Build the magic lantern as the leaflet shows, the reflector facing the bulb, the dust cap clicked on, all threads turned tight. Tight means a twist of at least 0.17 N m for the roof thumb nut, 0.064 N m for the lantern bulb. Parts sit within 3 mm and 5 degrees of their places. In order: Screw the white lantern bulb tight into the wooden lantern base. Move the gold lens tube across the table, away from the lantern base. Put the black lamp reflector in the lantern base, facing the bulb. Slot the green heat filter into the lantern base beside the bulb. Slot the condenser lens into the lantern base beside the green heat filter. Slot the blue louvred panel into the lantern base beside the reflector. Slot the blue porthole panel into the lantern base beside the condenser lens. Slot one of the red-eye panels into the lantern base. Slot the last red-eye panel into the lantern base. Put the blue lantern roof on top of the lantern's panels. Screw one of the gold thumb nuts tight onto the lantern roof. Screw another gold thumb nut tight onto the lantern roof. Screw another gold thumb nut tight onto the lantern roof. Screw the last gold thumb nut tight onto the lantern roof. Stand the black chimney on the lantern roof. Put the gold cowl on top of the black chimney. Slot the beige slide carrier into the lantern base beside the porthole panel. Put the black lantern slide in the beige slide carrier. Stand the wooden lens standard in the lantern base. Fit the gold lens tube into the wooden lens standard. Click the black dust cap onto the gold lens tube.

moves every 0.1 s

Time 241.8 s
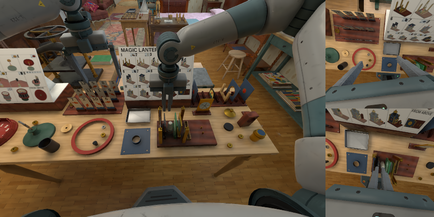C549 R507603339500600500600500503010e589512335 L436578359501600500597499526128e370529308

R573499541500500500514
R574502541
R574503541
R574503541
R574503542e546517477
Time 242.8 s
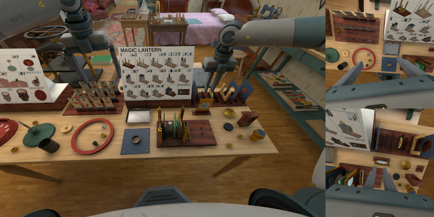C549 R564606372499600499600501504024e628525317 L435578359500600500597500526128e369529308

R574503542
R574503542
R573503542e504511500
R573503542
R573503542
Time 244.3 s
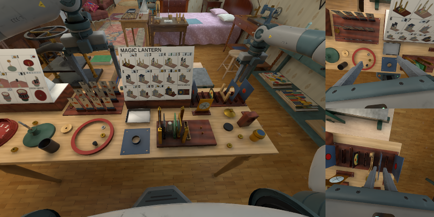C549 R619615404500600500600500504024e629538320 L435578358500600500597500526128e369529308

hold
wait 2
R499498498
R499503498
R500513499501500501500
R500522499501500502500
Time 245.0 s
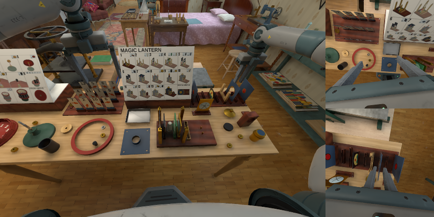C549 R619616404500600499600500504024e629538320 L435578359500600500597500526128e369529308

R501527499
R500523499
R500515499
hold
hold
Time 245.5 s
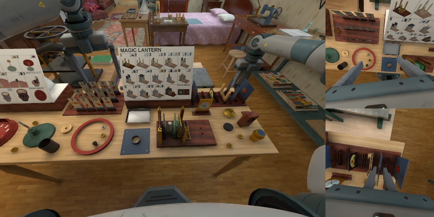C549 R619625404498600500600502504024e630543320 L435578358500600500597500526128e369529308

hold
R499499498500500500476
hold
hold
hold
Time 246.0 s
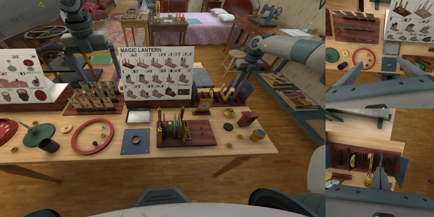C549 R619625404498600500600502504003e630543320 L435578358500600500597500526128e369529308

hold
hold
hold
hold
R498498498
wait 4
R499491499
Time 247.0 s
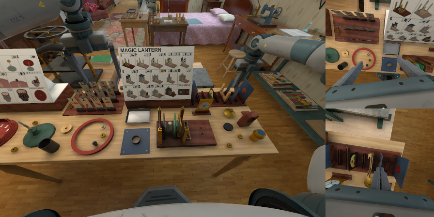C549 R619625404499600500600501504003e630543320 L435578358500600500597500526128e369529308

R499484499
R499472499e495487502
R498462498e495482502
R497446497e494475502
R494434495
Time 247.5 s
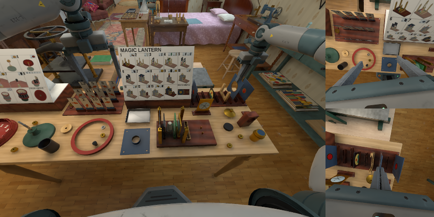C549 R618612404498600500600502504003e630537319 L435578358500600500597500526128e369529308

R483431486
R469437475
R454452463
R443466455
R437477450e509482484
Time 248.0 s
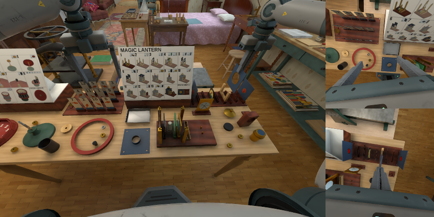C549 R604591393499600501600501504003e633526313 L435578359500600500597500526128e369529308

R434482448499500500500
R433484447
R432485446
R432485446
R433485447e489482503
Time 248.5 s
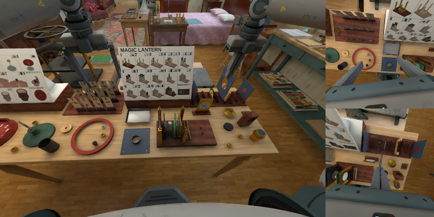C549 R578585373500600501600500503003e635519309 L435578359500600500597500526128e369529308

R433485447e484478506
R433485447
R432485447500500500500
R432485447
R432485447
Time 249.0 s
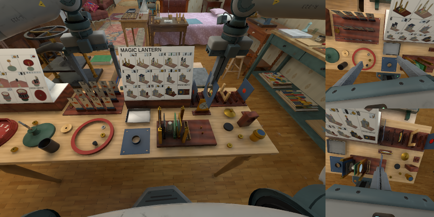C549 R552580354500600501600500503003e628510311 L435578359500600500597500526128e369529308

R433486447e461471516
R434487448
R438491451
R452503461
R467514473
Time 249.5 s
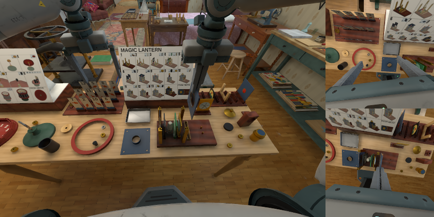C549 R530577336500600502600500503003e613499317 L436578359500600500597500526128e370529308

R482516485
hold
R498504496
hold
hold
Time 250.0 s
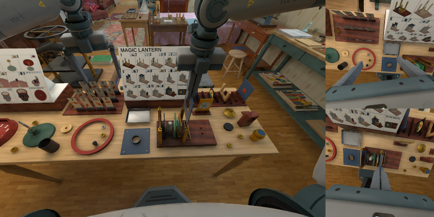C549 R526580333499600501600501503003e610500319 L435578359500600500597500526128e370529308

hold
hold
hold
hold
hold
R501500499
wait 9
R500504500500500499500
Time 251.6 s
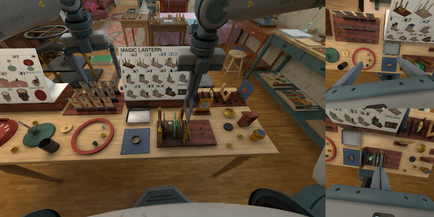C549 R527581333499600501600501503003e610500319 L435578359500600500597500526128e370529308

R500510500
R500514500
R501515499
R501512499
R501509499500500500500
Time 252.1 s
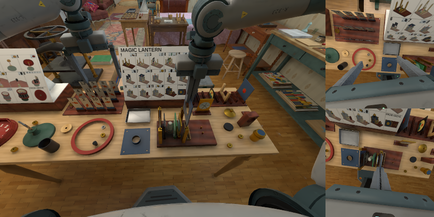C549 R527585333500600500600500504003e609502321 L435578359500600500597500526128e370529308

R501509499
R500509498
R500507498e497502503
hold
hold
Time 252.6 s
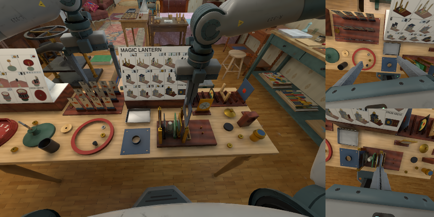C549 R527589333501600501600499503003e608503322 L435578359500600500597500526128e370529308

hold
hold
R500512499
R500526499
R500539499
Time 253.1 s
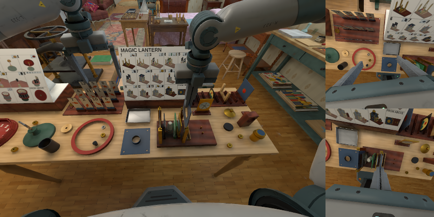C549 R527594334501600501600499504003e608505323 L435578359500600500597500526128e370529308

R501545499
R501547499e494525515
R501547498
R500546498
R500544498
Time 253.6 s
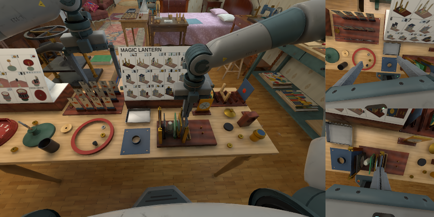C549 R527610334501600500600499504003e606514329 L435578359500600500597500526128e370529308

R500537498
R500528498
R500517498
hold
hold
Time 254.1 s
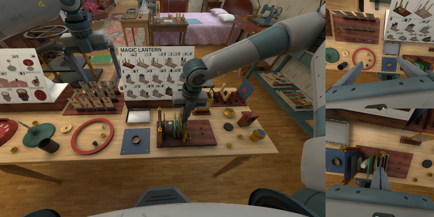C549 R527621334501600500600499504003e605521332 L435578359500600500597500526128e370529308

hold
hold
R500501498500500500510
R500501498500500500508
hold
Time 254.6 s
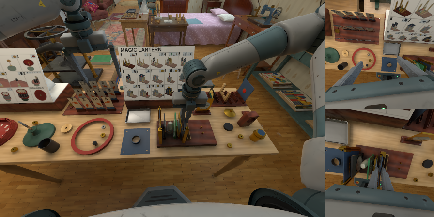C549 R527622333501600500600499504011e605521332 L435578359500600500597500526128e370529308

hold
hold
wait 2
R501484499
R502468502501500500500e504479490
R509453514506500500500
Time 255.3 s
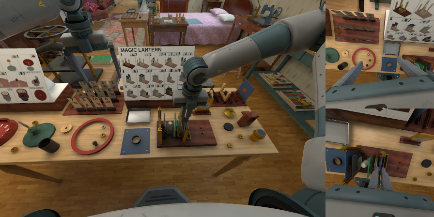C549 R527618333501600501600499504011e605519331 L435578359500600500597500526128e370529308

R517448528512500500500
R526453547517500501500
R532462561520500501500e533487474
R534472571518500501500e529498480
R533479577516500500505e523504486
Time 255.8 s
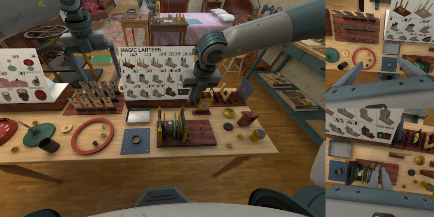C549 R536601352499598521600500504011e616511322 L435578359500600500597500526128e370529308

R531484579513500500500e517508492
R530487580512500500500e513511496
R530493579511500500500e507513501
R530501577511500500500e504517505
R526520566510500500500
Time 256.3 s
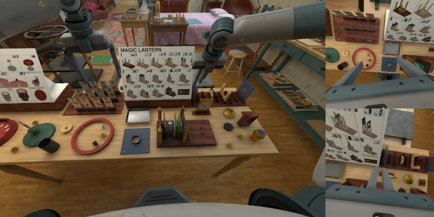C549 R547597383499594535600500504016e621515319 L435578359500600500597500526128e370529308

R520537552508500500500
R512546533
R506544518
R502531507
R501517501502500500500
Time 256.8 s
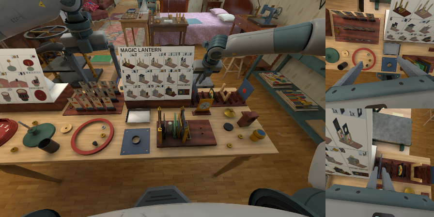C549 R553611397499591541600500504016e621525323 L435578359500600500597500526128e369529308

hold
hold
hold
hold
hold
R500509499e497503503
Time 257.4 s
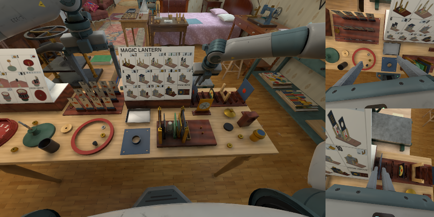C549 R553614397499591542600500504016e622526324 L435578359500600500597500526128e369529308

R501519498500500501500e498509504
R501527498
R501528499
R501521498
R500512499
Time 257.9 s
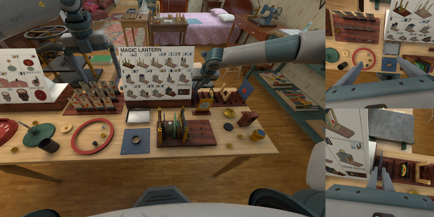C549 R553623397498591542600501504016e621531325 L435578359500600500597500526128e369529308

hold
R500500499
hold
R500499499500500500484
hold
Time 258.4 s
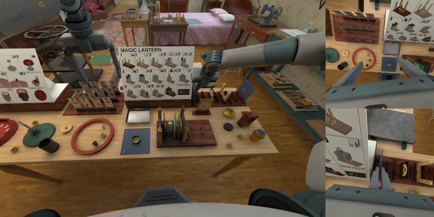C549 R553624397498591542600501504008e621531325 L435578359500600500597500526128e369529308

hold
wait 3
R500492499
R500485499
R500472499
R500461499e501481494
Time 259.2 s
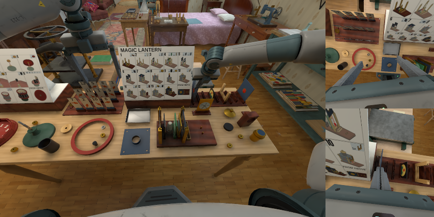C549 R553619397498591542600501504002e622530324 L435578358500600500597500526128e369529308

R500446498e501473491
R500433499e501467488
R500423499e500464487
R500417499e499464486
R500415498e497464486
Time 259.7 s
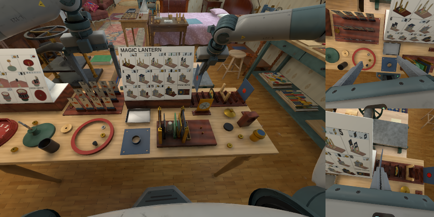C549 R553592397498591542600501504002e623517319 L435578359500600500597500526128e369529308

R499414498e495466487
R499414498e492466488
R498415495e491466488
R494422482e493467485
R489433465500499500500e497469481
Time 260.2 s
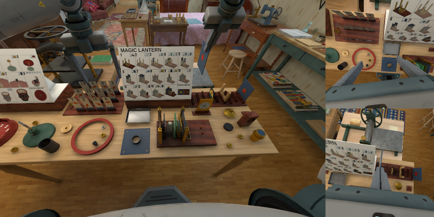C549 R552560394498591542600501504002e621504313 L435578359500600500597500526128e369529308

R482451447500496500500e503474478
R476467435500491500500e508481478
R471475435500482500500e510488481
R468475443500472500500
R469473456500465500500
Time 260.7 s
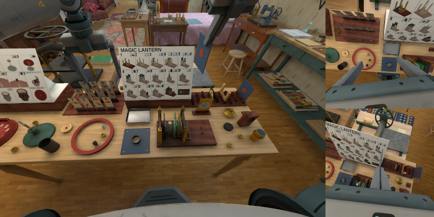C549 R542546372489591541597501524002e624495305 L435578359500600500597500526128e370529308

R470471466499462500500
R471471473500461500500
R472470476500460500500
R472470477500460500500e494503508
R473470477500460500500e491501510
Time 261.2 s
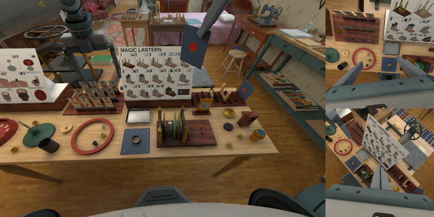C549 R532536363472591531575500566002e625497305 L435578359500600500597500526128e369529308

R473472477500461500500
R474475476501461500500
R474481476501461501500
R475489476501461501500
R476506477500462501500
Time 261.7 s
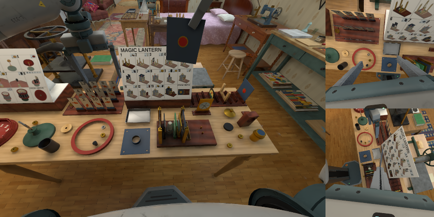C549 R521528353459591511525500597002e620498311 L435578359500600500597500526128e370529308

R479526478500465500500e489521523
R484549484500474500500e498529520
R491566489500484500500e507534516
R497577494e513539513
R500581496e515540510
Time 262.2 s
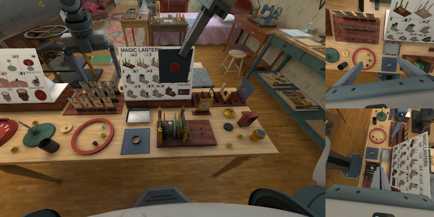C549 R516549348458591499497500600002e620508318 L435578359500600500597500526128e370529308

R501581497e513540509
R501577498e511538508
R500566498e508533508
R500553498e506526506
R500534498
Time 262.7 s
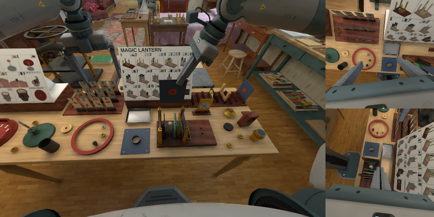C549 R516577348458591499497500600002e624522320 L435578359500600500597500526128e369529308

hold
hold
hold
hold
R500499499
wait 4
R501504499500500501500
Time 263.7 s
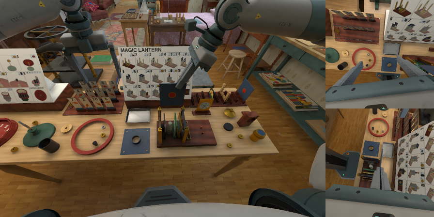C549 R516580348458591499497500600002e624524321 L435578359500600500597500526128e369529308

R501509499
R502514499
R501515499
R501513499
R500510499
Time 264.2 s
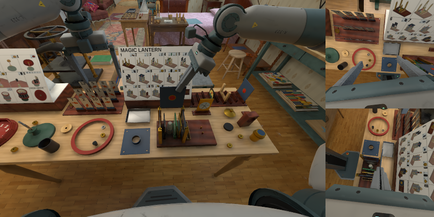C549 R516585348458591498497500600002e625527321 L435578359500600500597500526128e369529308

R500509499
R500509498
hold
hold
hold
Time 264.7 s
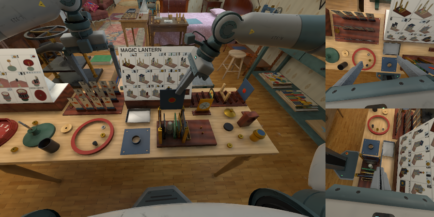C549 R516588348458591499497500600002e625529321 L435578359500600500597500526128e369529308

hold
R500513499
R500526499
R500539499e499518505
R500544499
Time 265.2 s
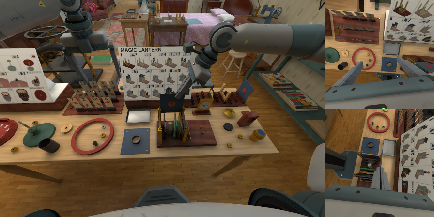C549 R516596348458591498497500600002e626532322 L435578359500600500597500526128e369529308

R500546499
R500547498
R500546498
R500545498
R500537499
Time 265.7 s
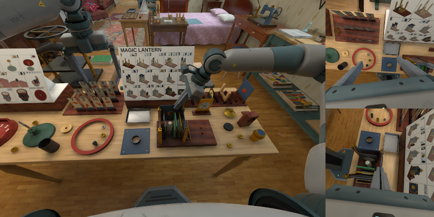C549 R516613348458591499497500600002e625541324 L435578359500600500597500526128e369529308

R500528499e496513504
R500516499e499508502
Re497502502
hold
hold
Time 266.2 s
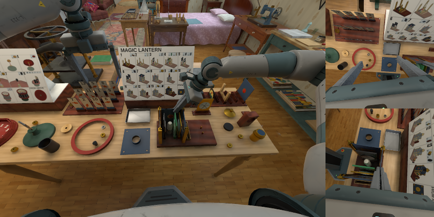C549 R516620348458591499497500600002e625544325 L435578359500600500597500526128e369529308

hold
hold
R500501499500500500510
R500501498500500500508
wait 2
R501499499
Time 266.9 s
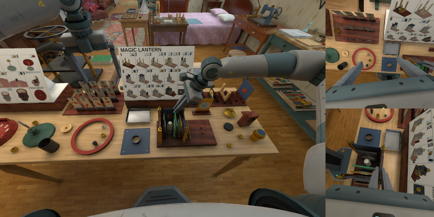C549 R516621348458591498497500600010e625544325 L435578359500600500597500526128e370529308

hold
hold
hold
R500482499
R502465500
R512448505500504499500
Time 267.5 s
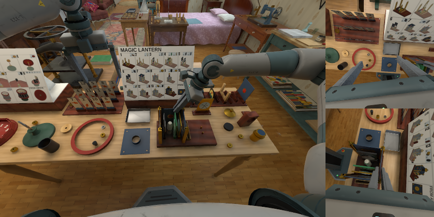C549 R517617348458591499497500600010e625543324 L435578359500600500597500526128e370529308

R527443512500509497500
R547456522500517495500e524475475
R564474530499523494500e528484471
R575491535499527493500e530492469
R580500537498529492514
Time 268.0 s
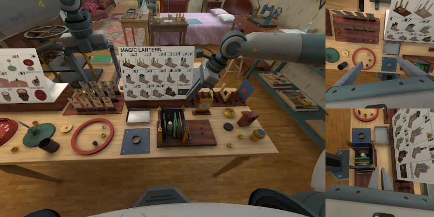C549 R534602357464593507519500598010e635535315 L435578359500600500597500526128e370529308

R583504538497530492500
R583504538497530492500
R583505537496530492500e516502481
R583505537496530492500e511500486
R583505537495530492500e507500491
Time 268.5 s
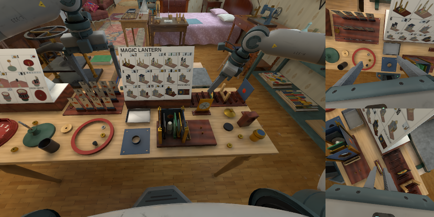C549 R563604371476596513553501585024e644536305 L435578359500600500597500526128e369529308

R583504536495530492500e503500496
R583504536494530493500e500501500
R583504535494530493500e496499505
R582504535494530494500
R582504535493530494500
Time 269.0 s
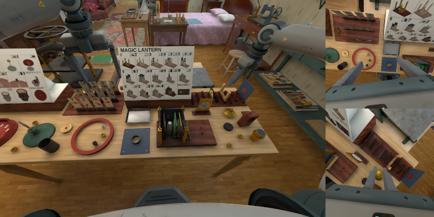C549 R599606387491599512584502554024e645536303 L435578359500600500597500526128e369529308

R581504535493529495500
R580504534493529496500
R574504531493527496500
R567505528494525497500
R554510523495521497500
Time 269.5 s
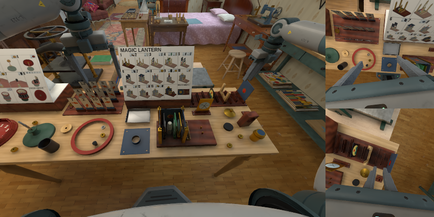C549 R630608400497600503598502518024e637538313 L435578359500600500597500526128e369529308

R539519517497515498500
R523522510498509498500
R511516505
R504508502
hold
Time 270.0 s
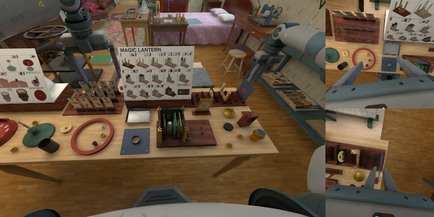C549 R640615405499600499600501504024e630542320 L435578358500600500597500526128e369529307

hold
hold
hold
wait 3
R498498497
R497497497
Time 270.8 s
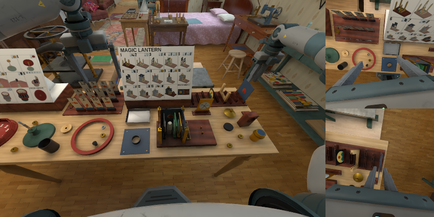C549 R640615405500600500600500504024e630542320 L435578358500600500597500526128e369529308

hold
hold
hold
R499508499500501500500
R499518499
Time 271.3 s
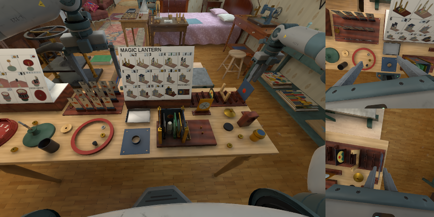C549 R640616405500600500600500504024e630542320 L435578359500600500597500526128e369529308

R499526499
R499527499
R499519499
hold
hold
